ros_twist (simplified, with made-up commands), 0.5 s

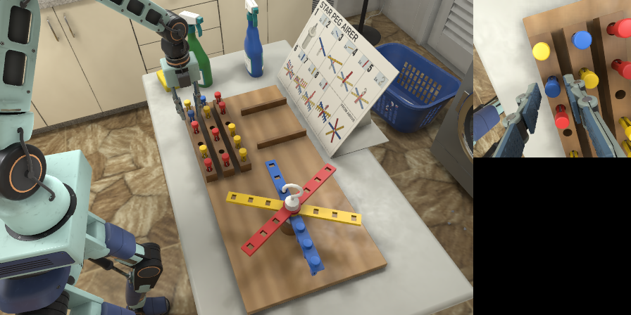R 372 350 92, 0 0 -100, 99 12 0, 36. Base. Camera 419 -509 843, 6 65 -76, 98 -18 -8

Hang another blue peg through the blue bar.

twist: {linear: {x: 0.000, y: 0.000, z: 0.000}, angular: {x: 0.00, y: 0.00, z: 0.00}}
gripper: {position: 0.000}
cmd_vel: {linear: {x: 0.000, y: 0.000}, angular: {z: 0.000}}
